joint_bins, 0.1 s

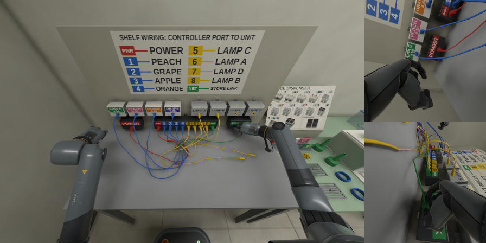R joints 10 35 8 85 88 -56 -113, 643 -376 54, 77 1 -64, 16 97 21, 3, tips 15 32 107, 25 57 109, 6 45 63, -14 43 56. L joints -11 14 4 131 -3 -65 -21, 496 402 141, 29 52 -81, -95 25 -18, 16, tips 17 -24 108, 26 -68 109, 6 -44 75, -13 -40 66. Torso joints 704. Base. Camera 131 -2 622, 71 -2 -70, -3 -100 0

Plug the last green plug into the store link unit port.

130 128 127 126 128 128 128 1 128 128 128 128 128 128 128 128 128 128 128 128 128 128 128 128 128 128 128 42 128 128 128 128 128 128 128 128 128 128 128 128 128 128 128 128
